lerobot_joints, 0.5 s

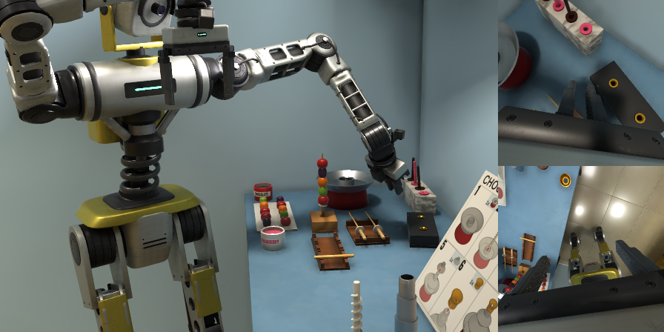R joints 124 15 -88 95 -56 97 -97, 342 0 458, 0 0 -100, 0 -100 0, 110. L joints 29 101 -76 100 54 -63 110, 187 660 114, -21 56 -80, 97 3 -24, 17. Torso joints 460. Base. Camera 1277 -470 586, -83 50 -25, 53 85 -5
{"right_j1.pos": 124.2, "right_j2.pos": 15.0, "right_j3.pos": -87.7, "right_j4.pos": 95.2, "right_j5.pos": -55.9, "right_j6.pos": 97.4, "right_j7.pos": -96.7, "right_grip.pos": 100, "left_j1.pos": 29.5, "left_j2.pos": 101.4, "left_j3.pos": -76.1, "left_j4.pos": 99.9, "left_j5.pos": 54.4, "left_j6.pos": -63.5, "left_j7.pos": 110.2, "left_grip.pos": 16, "t1.pos": 459.6, "forward.pos": 0.0, "left.pos": 0.0, "turn_left.pos": 0.0}

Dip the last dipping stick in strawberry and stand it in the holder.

{"right_j1.pos": 124.1, "right_j2.pos": 15.0, "right_j3.pos": -87.7, "right_j4.pos": 95.2, "right_j5.pos": -55.9, "right_j6.pos": 97.4, "right_j7.pos": -96.7, "right_grip.pos": 100, "left_j1.pos": 34.6, "left_j2.pos": 96.4, "left_j3.pos": -66.5, "left_j4.pos": 104.0, "left_j5.pos": 82.7, "left_j6.pos": -72.1, "left_j7.pos": 84.8, "left_grip.pos": 16, "t1.pos": 459.6, "forward.pos": 0.0, "left.pos": 0.0, "turn_left.pos": 0.0}
